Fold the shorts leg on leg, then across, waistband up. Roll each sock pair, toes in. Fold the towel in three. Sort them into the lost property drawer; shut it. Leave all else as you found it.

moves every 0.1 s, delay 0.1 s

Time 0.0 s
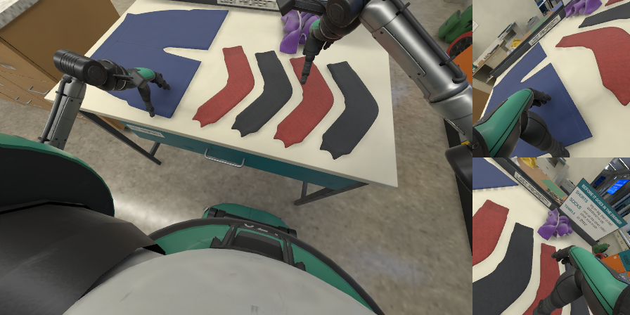C569 R546581351500600501522499597096t515488623i521606624m504606625r487607622l472604602e597558267 L431601340499600500477500403096t515512623i521394624m504394625r487393622l472396602e395577242 E515557

hold
E510497
E535491
E569482
E602474
E622469
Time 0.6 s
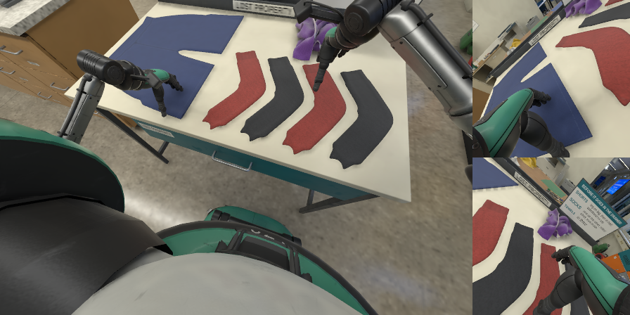C566 R564582342500600501537499593096t515488623i521606624m504606625r487607622l472604602e601559251 L449602350499600500462500407096t515512623i521394624m504394625r487393622l472396602e398578258 E524554

E624468
E606473
E573481
hold
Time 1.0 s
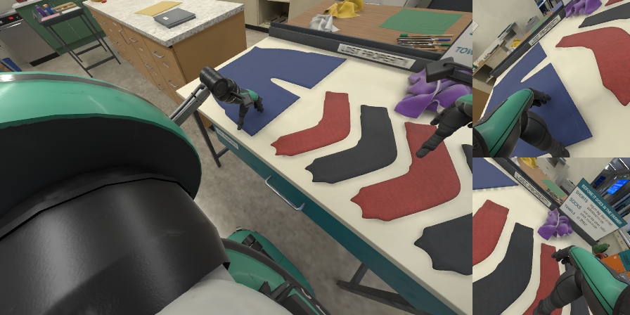C555 R610586299500600501576499565096t515488623i521606624m504606625r487607622l472604602e600563201 L511606359500600500424500435096t515512623i521394624m504394625r487393622l472396602e424582302 E552547

hold
hold
hold
hold
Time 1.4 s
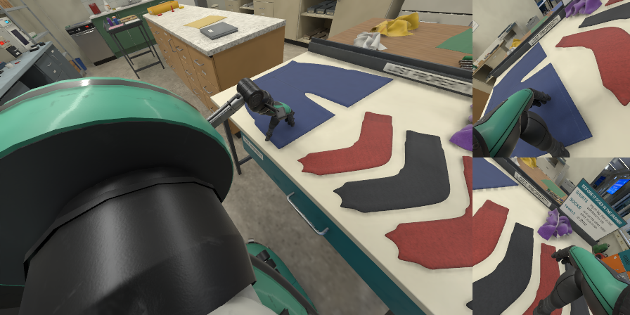C552 R616587289500600501582499557096t515488623i521606624m504606625r487607622l472604602e597564192 L523607358500600500418500443096t515512623i521394624m504394625r487393622l472396602e431583309 E557546

hold
R501496498t500501500i500499500m500499500r500499500l500499500 L501494500t500499500i500501500m500501500r500501500l500501500
R503492496t500506501i500494501m500493500r500493500l500495503 L503487500t500494501i500506501m500507500r500507500l500505503
R506487493t500511501i500489501m500488500r500488500l500492504 L506479500t500489501i500511501m500512500r500512500l500508504
R508484491t500515501i500486501m500488500r500488500 L508473500t500485501i500514501m500512500r500512500
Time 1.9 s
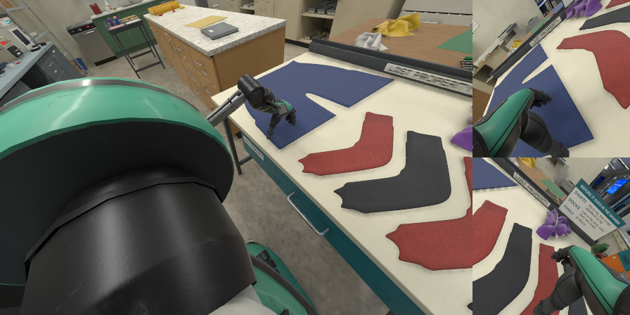C552 R617584287500600500582499557089t515494624i521598625m504599625r488599622l472600605e598563191 L525603358500600500418500443089t515506624i521402625m504401625r488401622l472400605e432582311 E557546

R511481489t500513500i500488500m500488500r500488500l501493503 L511468500t500487500i500512500m500512500r500512500l501507503
R512479487t500501500i500501500m500499500r500494500l501494503 L513466500t500499500i500499500m500501500r500506500l501506503
R513479486t500511500i500495500m500496500r500493500l500492502 L515467499t500489500i500505500m500504500r500507500l500508502
R513481485499501501500t500504500i500498500r500498500 L517469499t500496500i500502500r500502500
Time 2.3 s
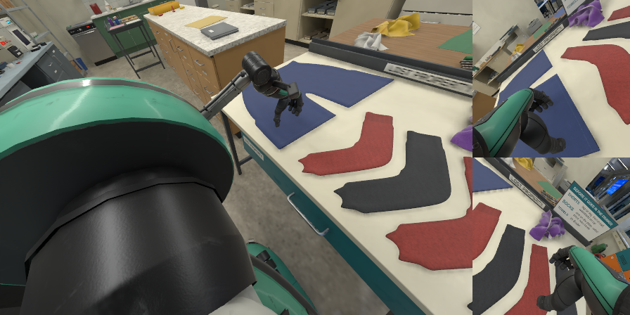C552 R622576282500600501582499557070t515505625i521590626m504591625r488588622l473590609e600560188 L530589358499600500418500443070t515495625i521410626m504409625r488412622l473410609e437577320 E557546

R513482484t500504500m500495500r500497500l500497500 L519470499t500496500m500505500r500503500l500503500
R513482484500500500500t500503500i500499500m500499500 L521471499t500497500i500501500m500501500
R514482484t501517499i500492500m500496500 L523472497t501483499i500508500m500504500
R514483484t500499500i500499500m500498500l499505498 L525473496t500501500i500501500m500502500l499495498
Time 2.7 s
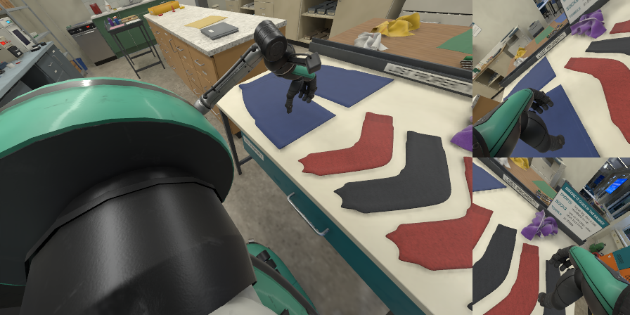C552 R627570277500600500582500557060t515512625i521586626m504587625r488585622l474583611e601557185 L537579358499600500418500443060t515488625i521414626m504413625r488415622l474417611e443572327 E557546

R515484484i500500499m500498500l499504499 L527474496i500500499m500502500l499496499
R515484484i500502500 L528475496i500498500
R515484483l499503499 L530475495l499497499
R515485482l500499500 L532476495l500501500
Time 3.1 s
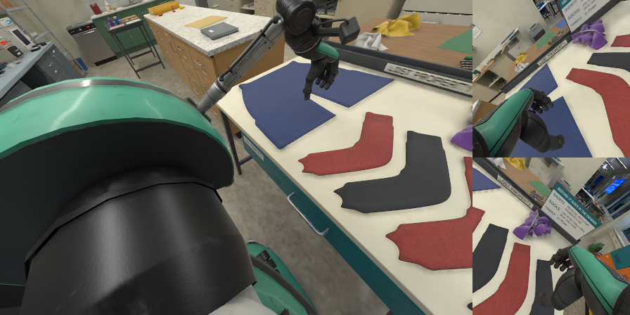C552 R634563270500600500582500557060t515510625i521585625m504585625r488585622l473585610e602555181 L548569356499600500418499443060t515490625i521415625m504415625r488415622l473415610e456567334 E557546

R515486482l499502499e502491488 L534478494l499498499
R516487481 L536479493
R516487481l499505498 L537481493l499495498
R515488481 L538482493
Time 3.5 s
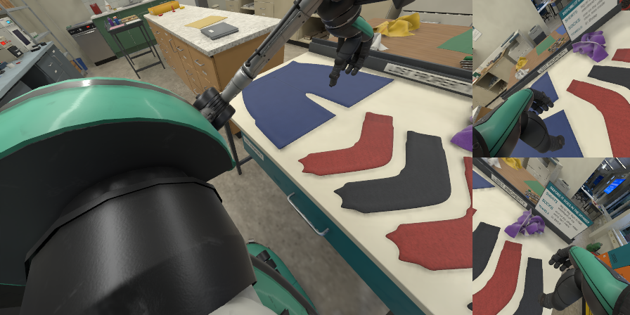C552 R640558263500600500582500557060t515509625i521585626m504585625r488585622l473583611e603551177 L563560354499600500418499443060t515491625i521415626m504415625r488415622l473417611e474564337 E557546

R514489483 L536485493
R513492485 L532488493
R510494488 L525492495
R507495491 L518494497
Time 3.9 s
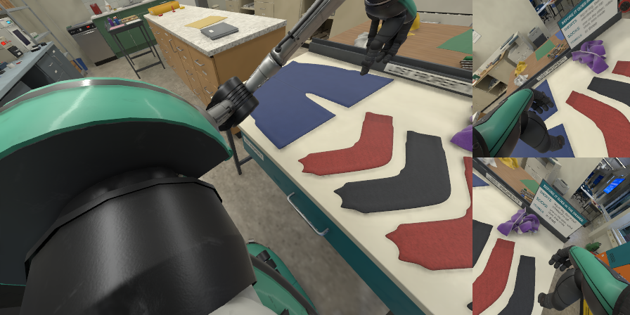C552 R646554256500600500582500557060t515509625i521585626m504585625r488585622l473583611e603549172 L578554352499600500418499443060t515491625i521415626m504415625r488415622l473417611e492558335 E557546

L509497499
hold
hold
hold
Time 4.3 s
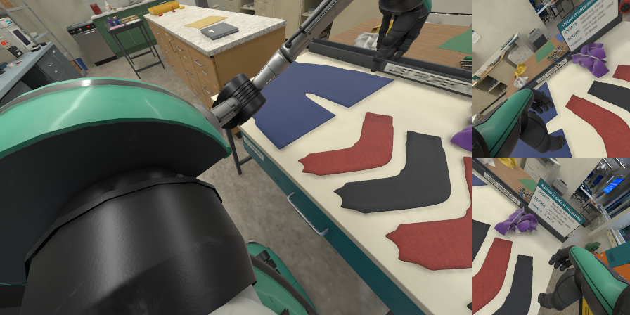C552 R647553255500600500582500557060t515509625i521585626m504585625r488585622l473583611e603549172 L581553352500600500418500443060t515491625i521415626m504415625r488415622l473417611e494557334 E557546

R500500500 L500500499
R501505500e501506502 L500504499500501500500e501506500
R501512500500500501500e502517505 L501512500e504515500
R501521501e504528507 L501520501500500501500e507525501
R501526501e505534507 L502526501e508531502
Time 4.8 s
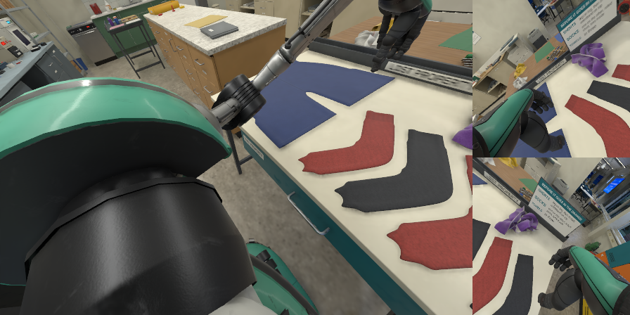C553 R647554255499600500582500557060t515509625i521585626m504585625r488585622l473583611e603552173 L580554351500600500418500443060t515491625i521415626m504415625r488415622l473417611e495560334 E557546

R501530501499500500500e505538506 L501530501e506535502
R500527500e505535506 L500528500499500500500e506533503
R500523500e506532505 L499523500e506530504
R499521500e507530505 L500520500e508528505
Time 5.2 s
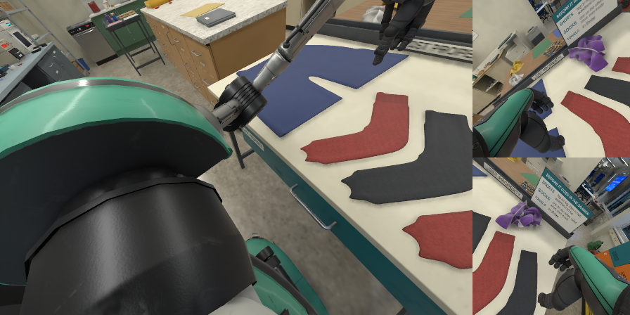C554 R642554252499600499582501557060t515509625i521585626m504585625r488585622l473583611e600556172 L575555348499600499418499442060t515491625i521415626m504415625r488415622l473417611e491562332 E557546

R500521500500500501500e507531506 L500521500e508529505
R500522500e507531507 L500522500e509529505
R500520500e508530507 L500521500e509529505
R499519500e508530507 L500520500e510528505
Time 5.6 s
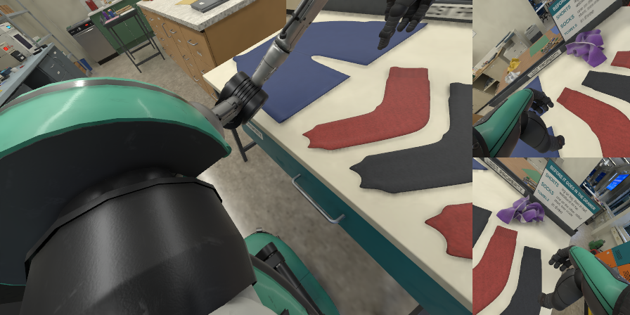C555 R637552250498600499581502558060t515509625i521584626m504585625r488585622l473583611e599556172 L569552345499600499419499442060t515491625i521415626m504415625r488415622l473417611e489563330 E557546

R500520500e508530507 L500519500e510528505
R500520500e508530507 L499519500e510528505
R499518499e508530508 L499519499e510528506
R499517499500500499500e509530509 L499517499e511527506
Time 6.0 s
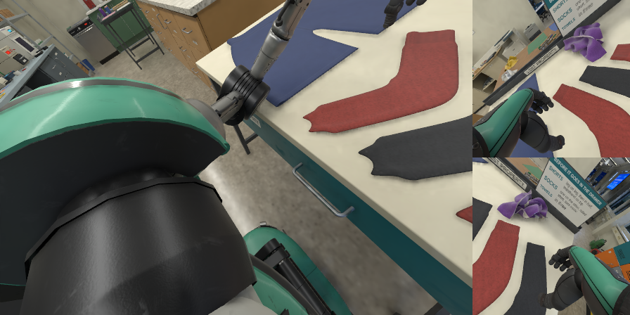C555 R632547248499600500581501559060t515509625i521584626m504585625r488585622l473583611e598554173 L563547343499600500420499440060t515491625i521415626m504415625r488415622l473417611e486560329 E557546

R503514506498500502500e498503498 L500502504
L500503502
hold
R500499501 L500501500500500500500
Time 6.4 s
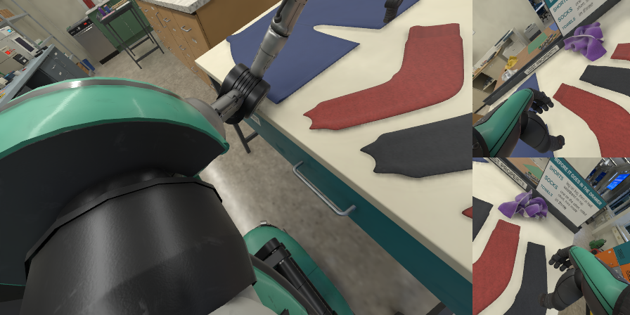C555 R632548248498600499581502559060t515509625i521584626m504585625r488585622l473583611e597555172 L563547343499600499420499441060t515491625i521415626m504415625r488415622l473417611e486560329 E557546

R500501501500500500500
Le495496504
L501502501e486487511
Le478477517
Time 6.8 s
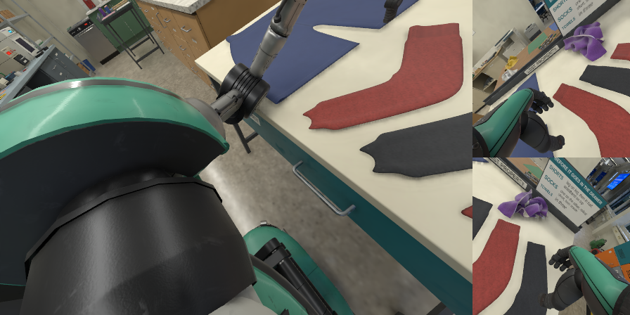C555 R632548248498600499581502559060t515509625i521584626m504585625r488585622l473583611e598555172 L563547343499600499420499441060t515491625i521415626m504415625r488415622l473417611e483558330 E557546

Le475472517
Le475471514
Le477471512
Le479471510
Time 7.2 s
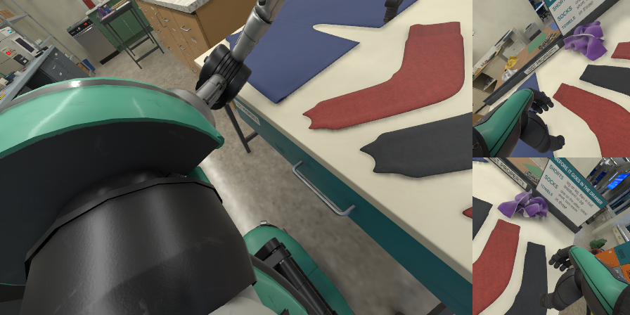C555 R632548248498600500581502559060t515509625i521584626m504585625r488585622l473583611e598555172 L563547343499600500420499441060t515491625i521415626m504415625r488415622l473417611e474546336 E557546

Le481472508
Le483472505
L499500500e486473503
Le486473502
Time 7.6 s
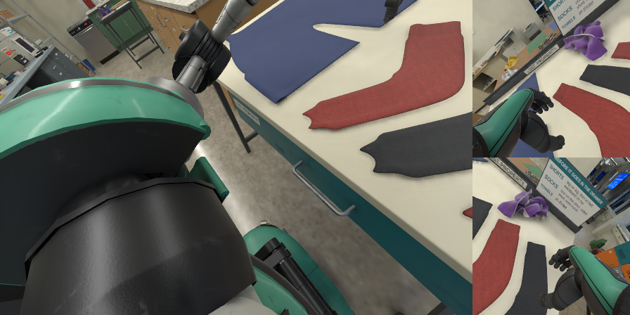C555 R632548248498600499581502559060t515509625i521584626m504585625r488585622l473583611e597555172 L563547343499600500420499441060t515491625i521415626m504415625r488415622l473417611e468537338 E557546

Le489475501
hold
L499500500
hold
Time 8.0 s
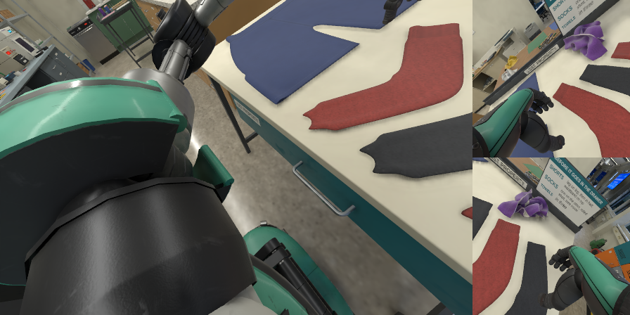C555 R633548248498600499581502559060t515509625i521584626m504585625r488585622l473583611e597555172 L563548343499600500419499441060t515491625i521415626m504415625r488415622l473417611e464528339 E557546

hold
hold
Re502494493
Re504483484 Le499497500
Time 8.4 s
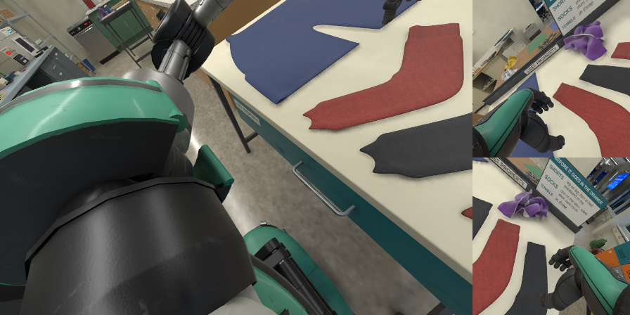C555 R632548248498600499581502559060t515509625i521584626m504585625r488585622l473583611e598555172 L563548343499600500419499441060t515491625i521415626m504415625r488415622l473417611e464528339 E557546

Re504475478
Re503472477 L500499500500499500500
Re502473479
Re500473481
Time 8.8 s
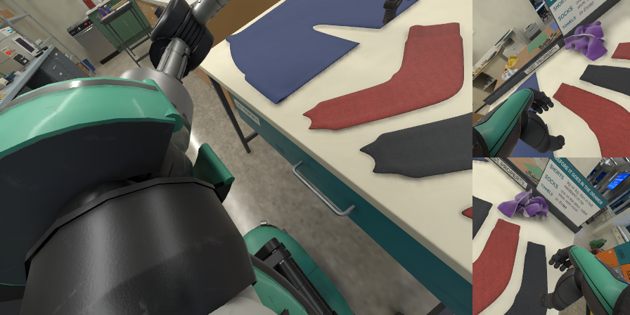C555 R632548248499600499581502559060t515509625i521584626m504585625r488585622l473583611e599546164 L563547343499600500420499440060t515491625i521415626m504415625r488415622l473417611e464527339 E557546

Re499474484
Re498474485
Re498476487
Re497476489
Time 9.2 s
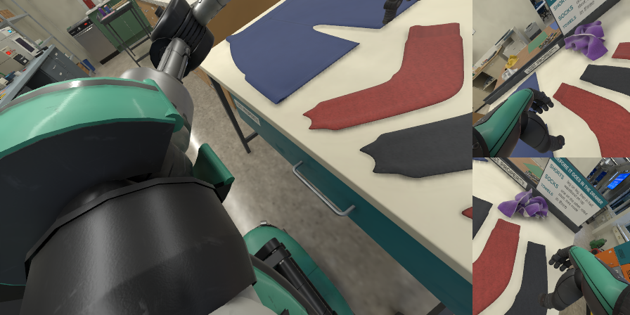C555 R632548248498600499581502559060t515509625i521584626m504585625r488585622l473583611e599532156 L563547343499600499420499440060t515491625i521415626m504415625r488415622l473417611e464527339 E557546

Re497482491
hold
hold
hold
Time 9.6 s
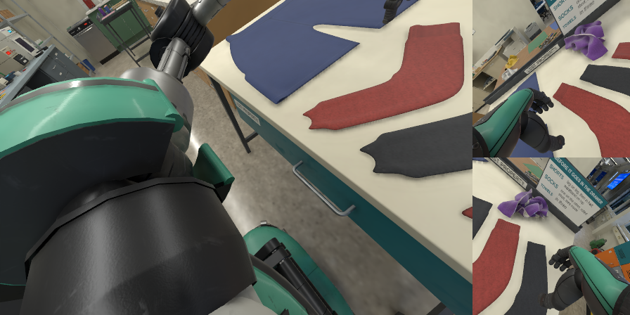C555 R632548248498600499581502559060t515509625i521584626m504585625r488585622l473583611e598528154 L563547343499600499420499440060t515491625i521415626m504415625r488415622l473417611e464527339 E557546

hold
B500503501
B501510501
B501519500
B502528500
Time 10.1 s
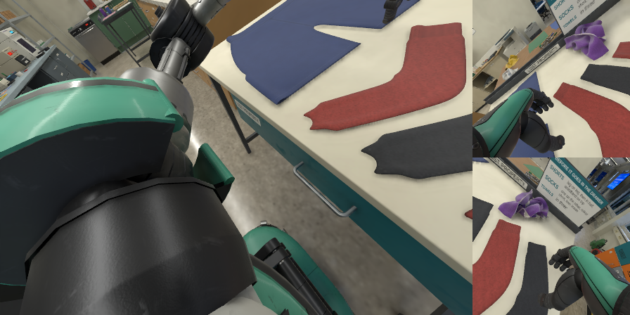C555 R632548248498600500581502559060t515509625i521584626m504585625r488585622l473583611e597528156 L563547343499600500420499440060t515491625i521415626m504415625r488415622l473417611e463528340 E557546

B502536500
B503544500
B503550500
B503557501
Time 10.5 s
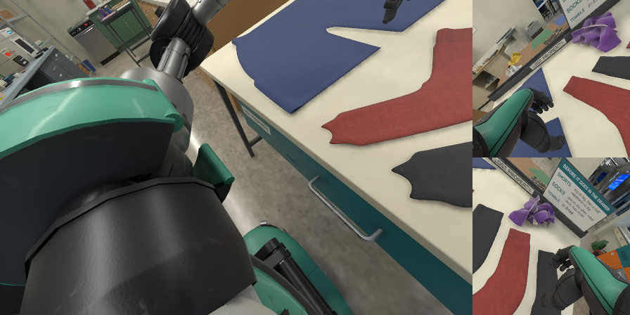C555 R632548248498600499581502559060t515509625i521584626m504585625r488585622l473583611e597528157 L563547343499600500420499440060t515491625i521415626m504415625r488415622l473417611e462527341 E557546

B503562501
B504567500
B505570500
B504573500
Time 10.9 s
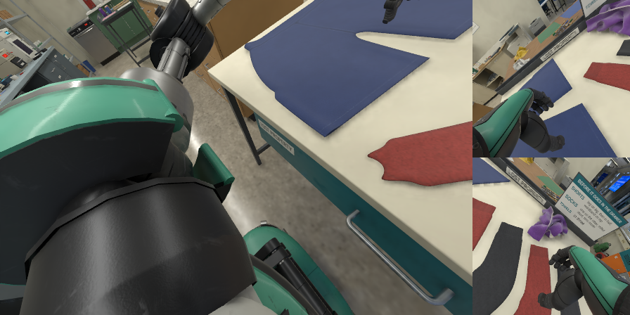C555 R632548248498600499581502559060t515509625i521584626m504585625r488585622l473583611e596528157 L563547343499600500420499440060t515491625i521415626m504415625r488415622l473417611e462527342 E557546

B504574501
B504575500
B505574500
B504572500
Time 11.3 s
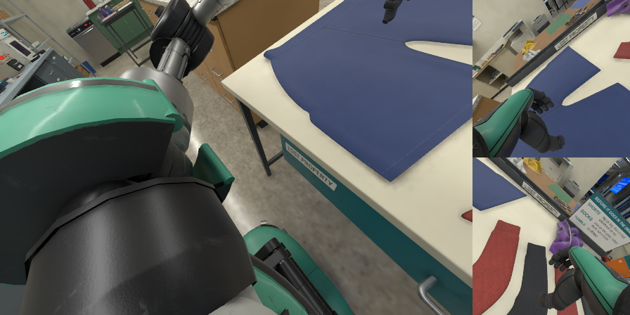C555 R632548248498600499581502559060t515509625i521584626m504585625r488585622l473583611e598528154 L563547343499600500420499440060t515491625i521415626m504415625r488415622l473417611e464527339 E557546

B504569501
B504565501
B504559500
B503553500
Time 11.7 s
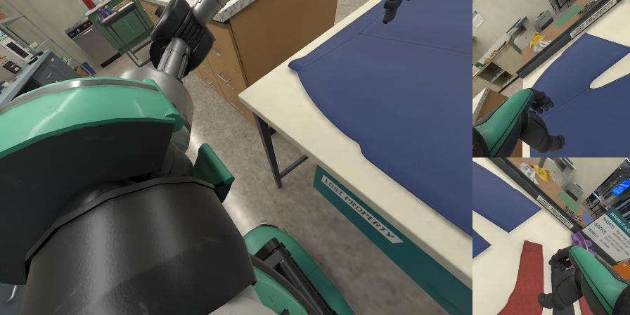C555 R632548248498600499581502559060t515509625i521584626m504585625r488585622l473583611e599528154 L563547343499600499420499440060t515491625i521415626m504415625r488415622l473417611e464527338 E557546

B503547500
B502540501
B502532500
B501523500
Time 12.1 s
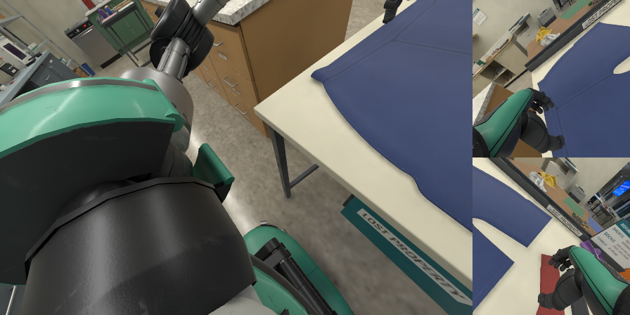C556 R632548248498600499581502559060t515509625i521584626m504585625r488585622l473583611e598528155 L563548343499600499420499440060t515491625i521415626m504415625r488415622l473417611e463527339 E557546

B501514500
hold
hold
hold
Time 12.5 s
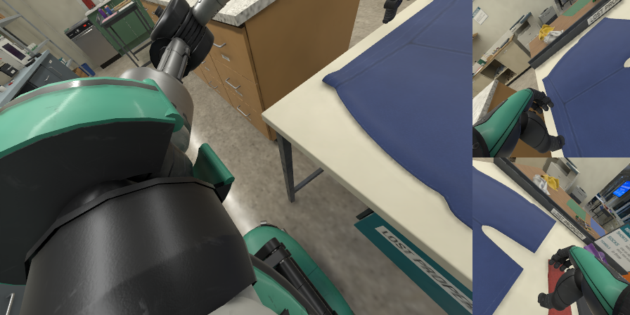C556 R632548248498600499581502559060t515509625i521584626m504585625r488585622l473583611e599528154 L563547343499600499420499440060t515491625i521415626m504415625r488415622l473417611e464527338 E557546

hold
hold
E497500
E481497
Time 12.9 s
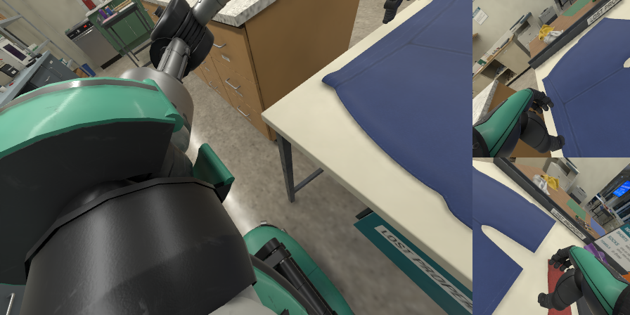C555 R632548248498600499581502559060t515509625i521584626m504585625r488585622l473583611e598528154 L563547343499600499420499440060t515491625i521415626m504415625r488415622l473417611e464527339 E557546

E452492
E418485
E386479
E365476
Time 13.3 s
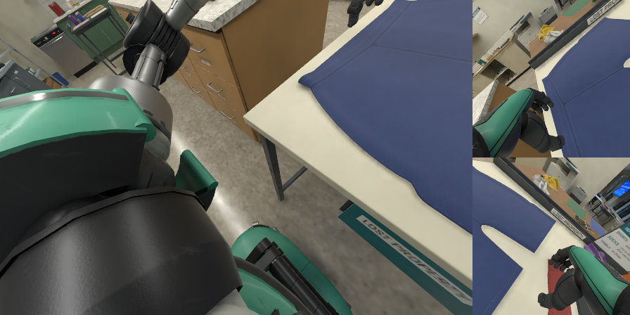C558 R625547274499600499567502575060t515509625i521584626m504585625r488585622l473583611e612527175 L538547353499600499434499425060t515491625i521415626m504415625r488415622l473417611e441527327 E545544

E357475
E365476
E386479
E419485
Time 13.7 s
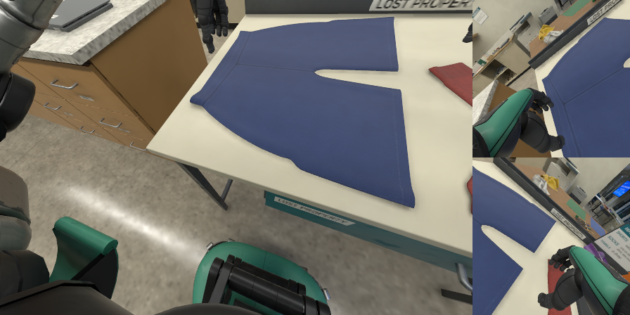C561 R582546329499600498518502598060t515509625i521584626m504585625r488585622l473583611e622526238 L466545350500600499483499401060t515491625i521415626m504415625r488415622l473417611e397525278 E512538

hold
hold
hold
hold
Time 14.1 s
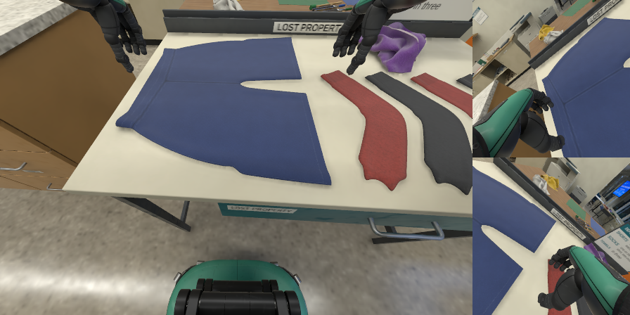C559 R560546342500600498498502600060t515509625i521584626m504585625r488585622l473583611e617526260 L442546340500600499503499400060t515491625i521415626m504415625r488415622l473417611e389526256 E500536

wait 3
B501500501
B506500505
B513500512
B519501519
